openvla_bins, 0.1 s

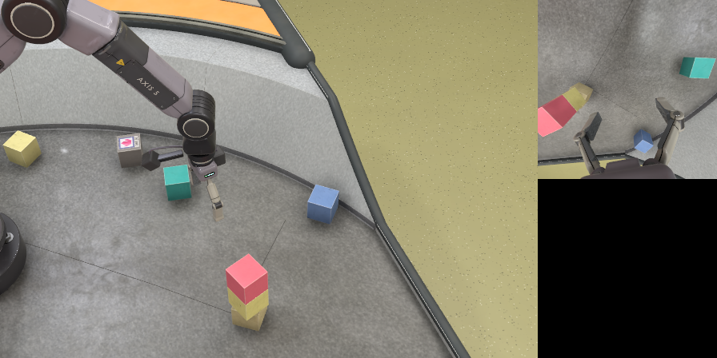R -109 35 1247, 2 68 74, -47 -64 61, 82. Camera 1113, -1 -67 -74

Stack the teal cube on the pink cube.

119 119 143 129 132 133 227
